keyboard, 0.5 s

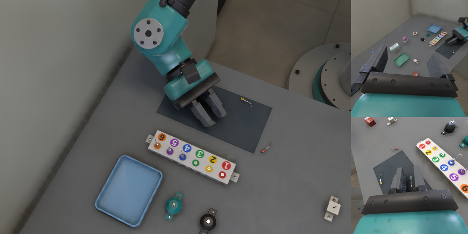R 39 626 265, 55 42 -72, -80 0 -61, 22. L 374 363 175, -85 24 -47, -35 42 84, 94. Camera 656, -5 92 39, 100 6 0

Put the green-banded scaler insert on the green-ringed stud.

R> d1 f8 q1
